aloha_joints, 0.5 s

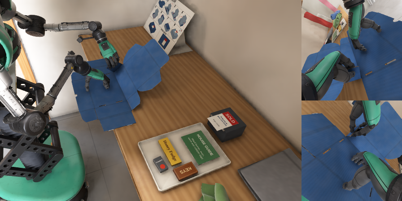R joints 12 12 -44 111 -5 -81 37, 393 3 780, -9 -1 -100, 98 16 -9, 82, tips 15 -1 125, 21 96 125, 4 96 124, -13 95 122, -27 95 107. L joints 34 31 -36 94 65 -68 -60, 501 92 827, 23 1 -97, -7 100 -1, 0, tips 11 -38 123, 22 -50 125, 4 -50 125, -12 -51 121, -30 -50 109. Torso joints 279. Base. Camera 253 -933 1573, 32 65 -69, 91 -40 5
[0.594, 0.549, -0.636, 1.639, 1.140, -1.187, -1.045, 0.00, 0.011, -0.038, 0.123, 0.022, -0.050, 0.125, 0.004, -0.050, 0.125, -0.012, -0.051, 0.121, -0.030, -0.050, 0.109, 0.206, 0.208, -0.768, 1.939, -0.093, -1.422, 0.647, 0.85, 0.015, -0.001, 0.125, 0.021, 0.096, 0.125, 0.004, 0.096, 0.124, -0.013, 0.095, 0.122, -0.027, 0.095, 0.107, 0.279, 0.000, 0.000, 0.000]

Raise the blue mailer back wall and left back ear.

[0.460, 0.585, -0.647, 1.712, 1.057, -1.089, -0.955, 0.00, 0.020, -0.057, 0.116, 0.020, -0.037, 0.119, 0.004, -0.046, 0.122, -0.012, -0.048, 0.120, -0.027, -0.048, 0.109, 0.219, 0.196, -0.760, 1.885, -0.050, -1.444, 0.625, 0.84, 0.015, 0.000, 0.125, 0.022, 0.080, 0.126, 0.004, 0.110, 0.124, -0.012, 0.094, 0.122, -0.027, 0.096, 0.107, 0.278, 0.000, 0.000, 0.000]
